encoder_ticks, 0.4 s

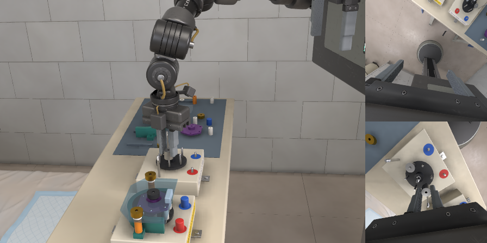R joints 98 -3 -118 71 -65 17 117, 573 -27 101, 0 0 -100, -76 65 0, 22. L joints 143 27 -83 144 -59 51 -135, 256 142 403, 0 0 -100, 0 -100 0, 110. Torso joints 829. Base. Camera 684 932 623, -14 -90 -42, -98 18 -4
3169,2012,705,2860,1305,2240,3376,22,3679,2355,1107,3686,1372,2625,513,110,829,0,0,2048

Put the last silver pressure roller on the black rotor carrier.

3149,2008,698,2847,1314,2229,3370,0,3679,2354,1106,3686,1372,2624,512,110,829,0,0,2048
